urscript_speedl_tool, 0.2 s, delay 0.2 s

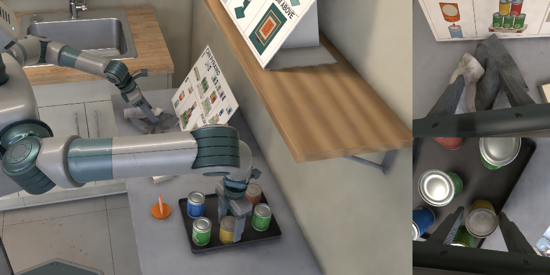R 141 1175 929, 0 100 0, 52 0 -86, 74. L -157 1186 1512, 47 87 18, 36 0 -93, 73. Base. Camera 1225, 4 65 76, 100 -6 0

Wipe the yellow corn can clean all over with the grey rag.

speedl(in_tool([-0.002, 0.002, 0.000, 0.00, 0.00, 0.00]), a=5) # right
rq_move(107) # right
speedl(in_tool([0.000, 0.002, -0.002, 0.00, 0.00, 0.00]), a=5) # left
rq_move(109) # left
set_base([0.000, 0.000, 0.00])
